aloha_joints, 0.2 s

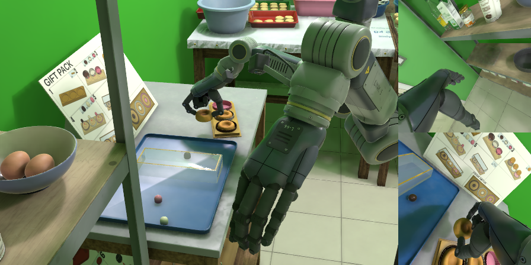R joints 73 4 -19 99 12 -66 -17, 344 -506 55, 0 0 -100, 79 -62 0, 28, tips 17 17 108, 16 77 108, 6 44 63, -10 41 57, -22 41 52. L joints -25 55 31 89 -35 -96 0, 593 208 303, 0 0 -100, -94 -34 0, 96, tips 15 12 123, 21 -106 124, 4 -106 125, -13 -107 122, -28 -104 102. Torso joints 699. Base. Camera 881 632 726, -36 -79 -50, -90 43 -4
[-0.436, 0.956, 0.542, 1.550, -0.616, -1.684, -0.008, 1.00, 0.015, 0.012, 0.123, 0.021, -0.106, 0.124, 0.004, -0.106, 0.125, -0.013, -0.107, 0.122, -0.028, -0.104, 0.102, 1.281, 0.063, -0.326, 1.725, 0.210, -1.160, -0.302, 0.30, 0.017, 0.017, 0.108, 0.016, 0.077, 0.108, 0.006, 0.044, 0.063, -0.010, 0.041, 0.057, -0.022, 0.041, 0.052, 0.699, 0.000, 0.000, 0.000]

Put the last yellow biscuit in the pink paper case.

[-0.436, 0.957, 0.541, 1.549, -0.616, -1.683, -0.007, 1.00, 0.015, 0.012, 0.123, 0.021, -0.106, 0.124, 0.004, -0.106, 0.125, -0.013, -0.107, 0.122, -0.028, -0.104, 0.102, 1.365, 0.101, -0.243, 1.688, 0.313, -1.201, -0.473, 0.14, 0.016, 0.024, 0.105, 0.017, 0.068, 0.105, 0.006, 0.044, 0.063, -0.010, 0.042, 0.056, -0.021, 0.041, 0.052, 0.699, 0.000, 0.000, 0.000]
